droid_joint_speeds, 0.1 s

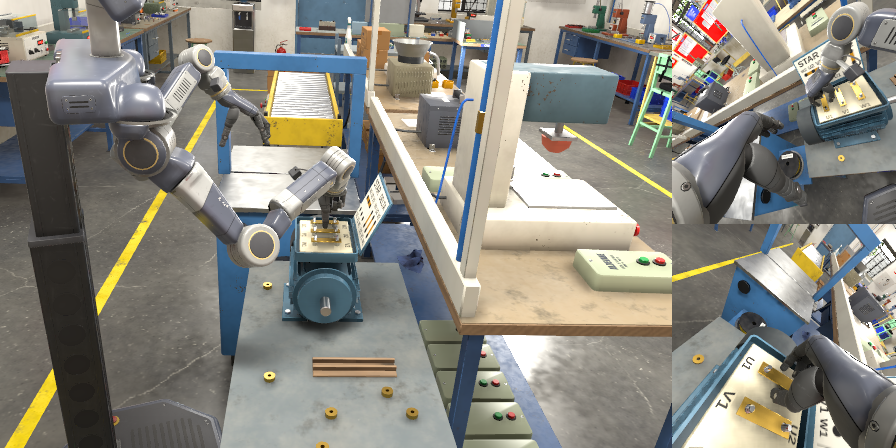R joints 16 47 -40 75 57 -83 -42, 542 -32 981, 0 3 -100, 32 95 3, 17, tips 15 24 125, 15 70 126, 7 43 74, -10 41 66, -22 39 59. L joints -89 81 51 130 -85 -96 -35, 351 88 1182, 0 0 -100, -100 0 0, 96, tips 15 12 123, 21 -106 124, 4 -106 125, -13 -107 122, -28 -104 102. Torso joints 660. Base. Camera 10 -1350 1631, 36 83 -42, 93 -37 5

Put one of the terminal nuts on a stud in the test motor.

[-0.04, 0.17, 0.05, 0.15, 0.03, -0.22, 0.23, 0.82, 0.000, 0.000, 0.000, 0.000, 0.000, 0.000, 0.000, 0.000, 0.000, 0.000, 0.000, 0.000, 0.000, 0.000, 0.000, 0.00, 0.00, 0.00, 0.00, 0.00, 0.00, 0.00, 0.00, 0.000, 0.000, 0.000, 0.000, 0.000, 0.000, 0.000, 0.000, 0.000, 0.000, 0.000, 0.000, 0.000, 0.000, 0.000, -0.001, 0.000, 0.000, 0.00]
